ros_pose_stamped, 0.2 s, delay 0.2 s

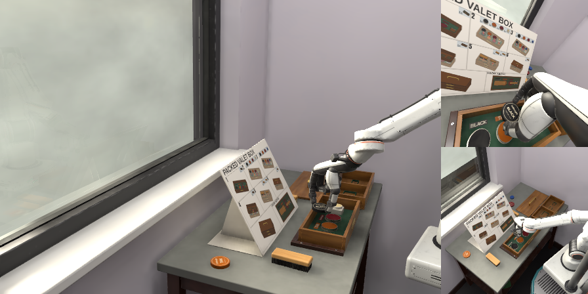R 478 193 101, 8 10 -99, 89 -45 3, 34, tips 21 27 177, 22 103 178, 9 63 95, -14 59 84, -30 57 76. Base. Camera -90 1534 703, 58 -77 -27, -80 -60 1
pose: {position: {x: 0.4785, y: 0.1927, z: 0.1014}, orientation: {x: -0.850, y: -0.523, z: -0.059, w: 0.020}}
gripper: {position: 0.0345}
thumb: {thumb_x: 0.0207, thumb_y: 0.0271, thumb_z: 0.1766}
index: {index_x: 0.0216, index_y: 0.1029, index_z: 0.1777}
middle: {middle_x: 0.0090, middle_y: 0.0630, middle_z: 0.0946}
ring: {ring_x: -0.0139, ring_y: 0.0593, ring_z: 0.0844}
little: {little_x: -0.0303, little_y: 0.0574, little_z: 0.0764}
base: {forward: 0.0000, left: 0.0000, turn_left: 0.000}

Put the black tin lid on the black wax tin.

pose: {position: {x: 0.4333, y: 0.2566, z: 0.0776}, orientation: {x: -0.808, y: -0.585, z: -0.054, w: 0.034}}
gripper: {position: 0.0193}
thumb: {thumb_x: 0.0211, thumb_y: 0.0327, thumb_z: 0.1764}
index: {index_x: 0.0221, index_y: 0.0983, index_z: 0.1769}
middle: {middle_x: 0.0090, middle_y: 0.0630, middle_z: 0.0947}
ring: {ring_x: -0.0141, ring_y: 0.0595, ring_z: 0.0845}
little: {little_x: -0.0300, little_y: 0.0580, little_z: 0.0757}
